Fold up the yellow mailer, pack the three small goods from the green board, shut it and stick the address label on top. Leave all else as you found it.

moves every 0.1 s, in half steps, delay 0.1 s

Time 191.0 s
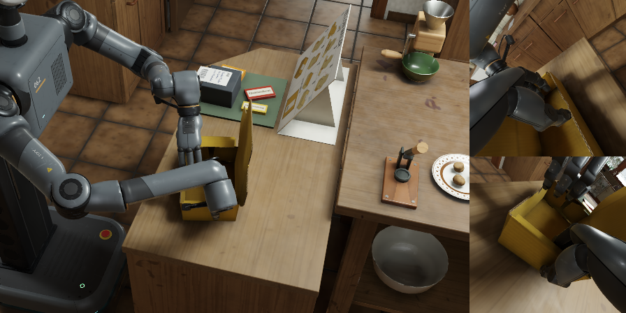C546 R498838519504600501502499600005t517540622i525562624m506561624r486562621e414779484 L479817553512599503498497600051t551467621i529396622m506405628r484414622e440805648

Lt495439458m500460481r495451477
Lt485464475i501491491m500483487r497469480
Lt489487492i501495495m500490491r499491493
Lt496497499i499508505m500500499r500502502
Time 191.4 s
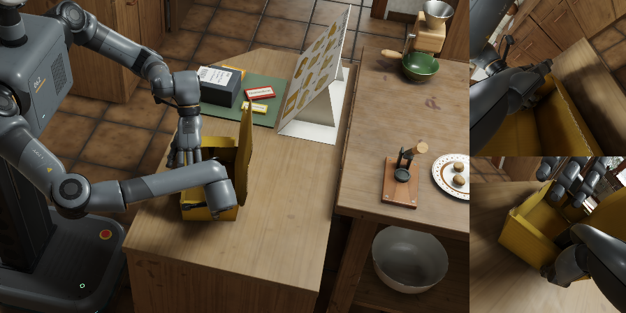C546 R498838519504600501502499600005t517540622i525562624m506561624r486562621e414779484 L479817553512599503498497600026t563400576i533362601m506354608r479359601e440805648

Lt501501501i497531512m500522511r502516510
Lt502503502i495550507m500549513r504537512
Rt500509497i500497499m500498500 Lt505505503i496542498m500552503r504547505
Lt503504502i498525492m500537493r504541494
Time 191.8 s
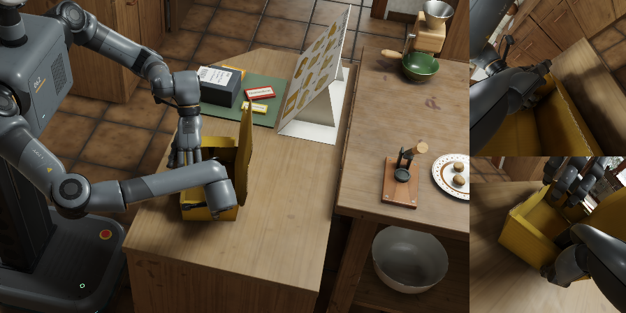C546 R498838519504600501502499600005t517540622i525562624m506561624r486562621e414779484 L479817553512599503499497600000t563401577i529403611m506388619r481388614e440805648

Lt503503501m500517493r502522493
Lm500506496
Lm500502499r500503498
L503506488
